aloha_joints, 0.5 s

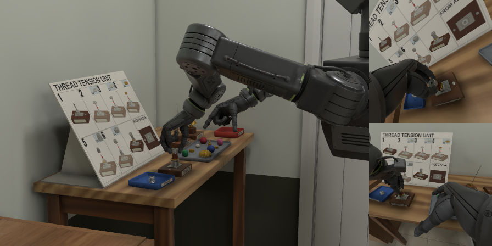R joints 83 49 -85 125 52 -51 99, 487 -22 110, -2 63 -78, 100 4 0, 61, tips 13 -11 103, 13 89 104, 5 37 63, -9 33 56, -18 33 50. L joints 115 30 -123 109 67 -74 111, 543 134 67, 0 -1 -100, -89 -46 1, 13, tips 12 -27 104, 20 -53 105, 4 -52 104, -8 -33 49, -18 -34 44. Torso joints 646. Base. Camera -281 1354 409, 54 -83 -18, -84 -54 0
[2.007, 0.524, -2.142, 1.905, 1.175, -1.298, 1.935, 0.16, 0.012, -0.027, 0.104, 0.020, -0.053, 0.105, 0.004, -0.052, 0.104, -0.008, -0.033, 0.049, -0.018, -0.034, 0.044, 1.446, 0.847, -1.483, 2.179, 0.902, -0.897, 1.726, 0.75, 0.013, -0.011, 0.103, 0.013, 0.089, 0.104, 0.005, 0.037, 0.063, -0.009, 0.033, 0.056, -0.018, 0.033, 0.050, 0.646, 0.000, 0.000, 0.000]

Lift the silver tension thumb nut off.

[2.130, 0.217, -2.353, 1.665, 1.632, -1.391, 2.359, 0.00, 0.016, -0.044, 0.098, 0.019, -0.046, 0.102, 0.005, -0.047, 0.102, -0.009, -0.034, 0.048, -0.018, -0.035, 0.043, 1.447, 0.845, -1.483, 2.178, 0.903, -0.899, 1.726, 0.75, 0.013, -0.010, 0.103, 0.014, 0.089, 0.104, 0.005, 0.036, 0.063, -0.009, 0.034, 0.056, -0.018, 0.033, 0.050, 0.646, 0.000, 0.000, 0.000]
